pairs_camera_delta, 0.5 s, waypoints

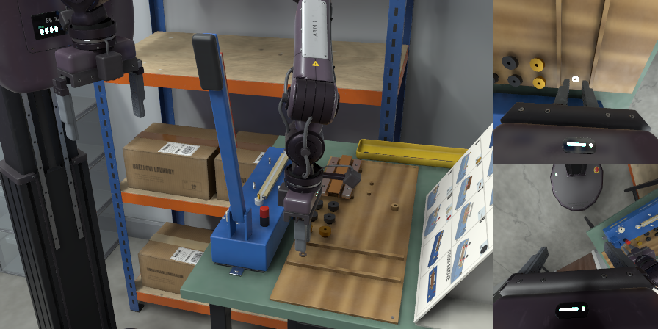R -221 -70 913, 3 89 46, 72 -34 60, 110. L 107 145 1107, 3 89 46, -31 45 -84, 24. Base. Camera 676, -3 -89 -46

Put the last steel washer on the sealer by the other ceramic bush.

R: position x=+0 y=+0 z=+0 rotation rx=+0.0 ry=+0.0 rz=+0.1 | L: position x=+2 y=+21 z=+11 | base forward=+0 left=+0 turn_left=+0.0
